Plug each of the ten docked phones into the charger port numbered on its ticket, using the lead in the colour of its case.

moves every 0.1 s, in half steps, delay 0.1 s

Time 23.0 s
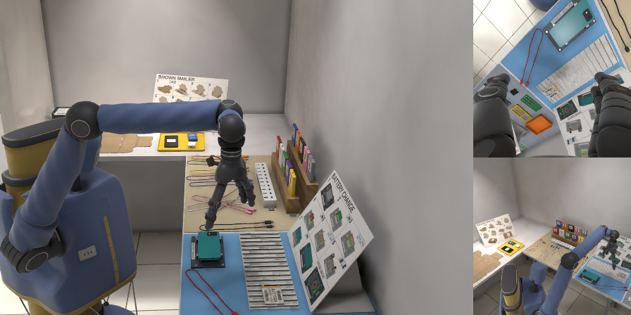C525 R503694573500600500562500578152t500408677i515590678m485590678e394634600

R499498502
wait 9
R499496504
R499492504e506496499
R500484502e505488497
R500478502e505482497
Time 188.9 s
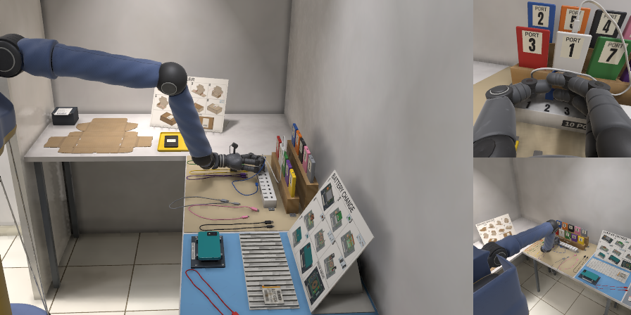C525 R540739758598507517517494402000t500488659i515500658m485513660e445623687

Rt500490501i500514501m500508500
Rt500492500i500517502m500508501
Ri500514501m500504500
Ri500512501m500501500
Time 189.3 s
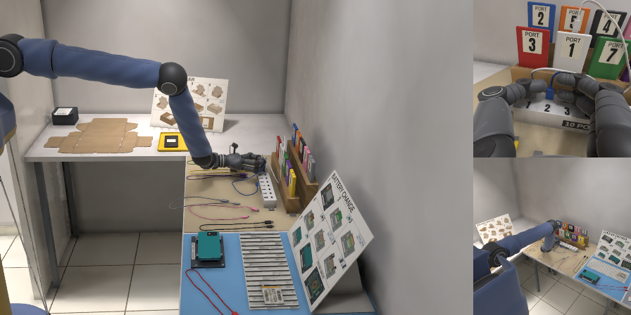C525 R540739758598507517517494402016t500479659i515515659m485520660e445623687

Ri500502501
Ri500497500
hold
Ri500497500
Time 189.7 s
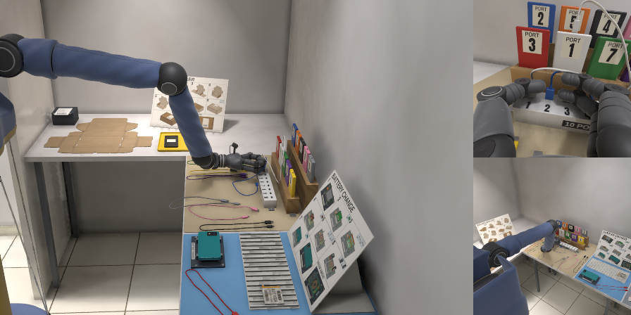C525 R540739758598507517517494402022t500478658i515523660m485521660e445623687

hold
R487494497
R474494494
R457490492
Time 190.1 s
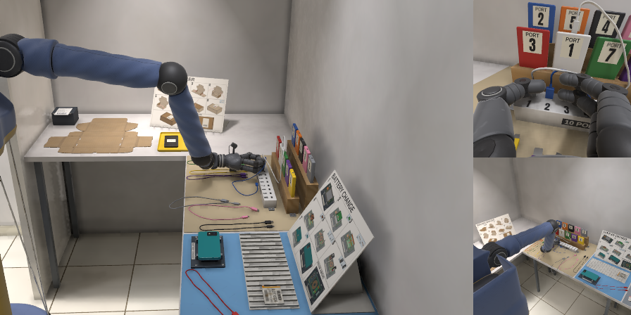C525 R539739758598507517517494402021t500478659i515521660m485521660e445623686

R442486489
R445480493499500504500
R460476495500502510500
R470472497502502516500
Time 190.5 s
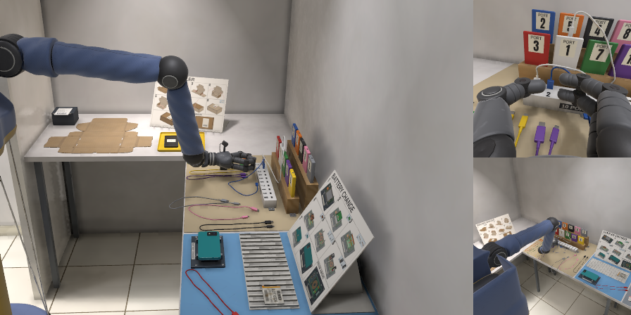C525 R528736756598510517518494402021t500478659i515521660m485521660e445617686

R472472496502502518500
R474470496501504520500
R474472496501506520500
R476470494501506520500
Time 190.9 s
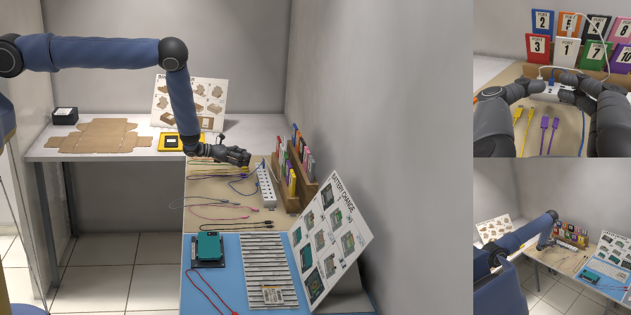C525 R522731756596522516517498401021t500478659i515521660m485521660e446601687

R476468487508508525500
R479464474518516533500
R481458465524520539500
R482458461526522541500
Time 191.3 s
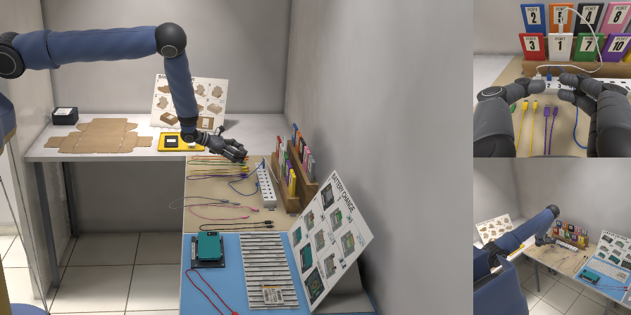C525 R518725752591540512509509401021t500478659i515521660m485521660e445588682

R489466453535532543500
R498482441550546543500
R507490435560558543500
R509494434567568537500
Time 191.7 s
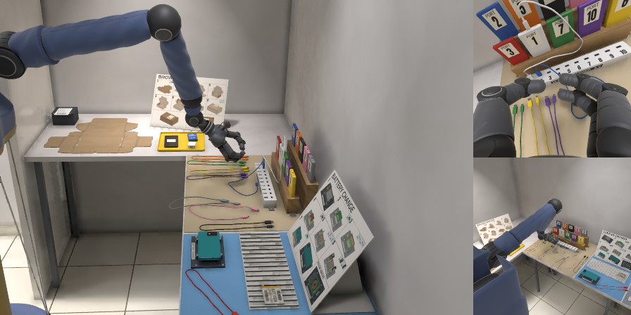C525 R516721741577563506476538411021t500478659i515521660m485521660e442572673

R507494437568576533500
R506496441566580527500
R505496445563582522500
R506500447562584516500
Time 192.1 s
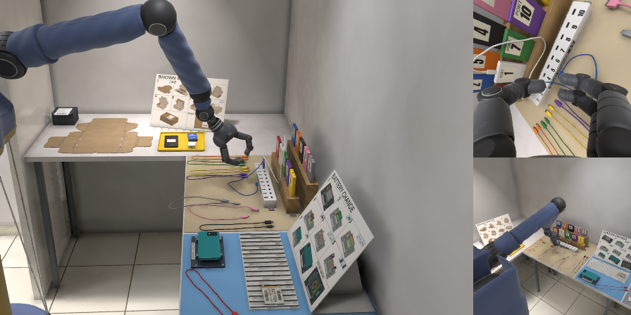C525 R517722728563578502427560466020t500478659i515521660m485521660e439566663

R506502449559586513500e498522459
R504510456558586511500
R505520460557588507500
R507530468557588505500
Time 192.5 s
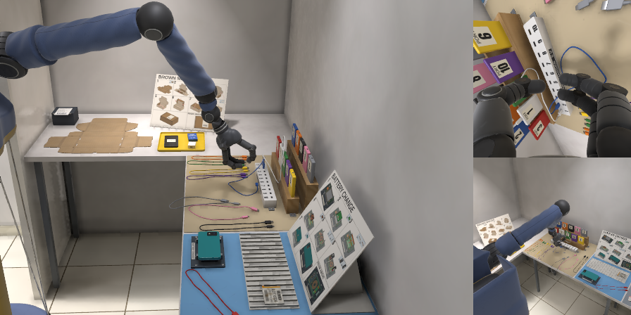C525 R519724718556583500425550543020t500478659i515521660m485521660e438567653

R505536478554586503500
R503544489552584502500e514560497
R503550495551584500500
R504556499543566500500
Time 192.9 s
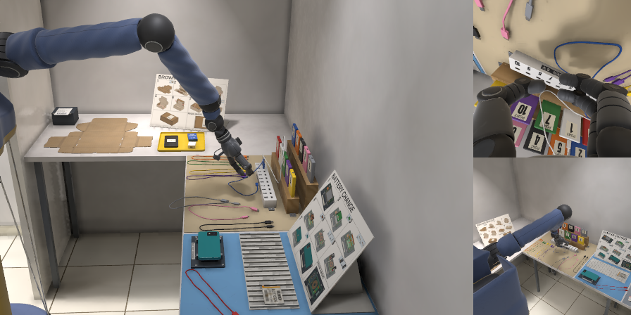C525 R521732714553585499464524590020t500478659i515521660m485521660e439576649

R506564499522534499500
R504554499
R500526500
hold
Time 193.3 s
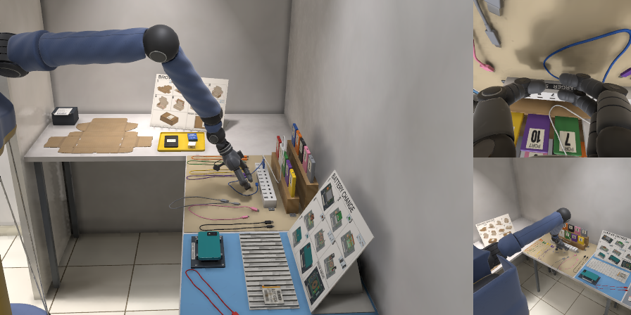C525 R522746714553585499494505600020t500478659i515521660m485521660e442585653

hold
hold
R496504499
R491516498
